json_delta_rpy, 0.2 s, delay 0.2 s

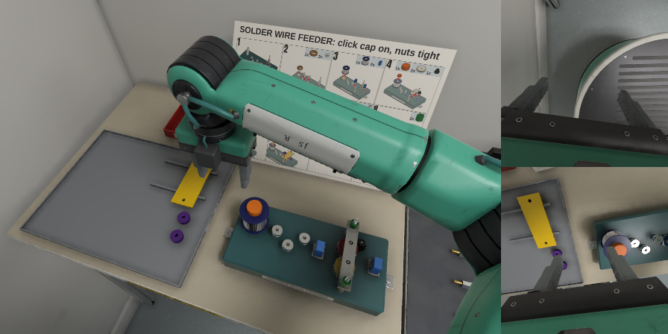R 542 -59 1007, 0 0 -100, -10 -99 0, 69. L 185 247 433, 16 -1 -99, -20 -98 -2, 110. Camera 262 -185 1434, 58 16 -80, 22 -97 -3

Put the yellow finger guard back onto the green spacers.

{"right": {"position": {"x": 17.3, "y": 34.6, "z": -33.1}}}
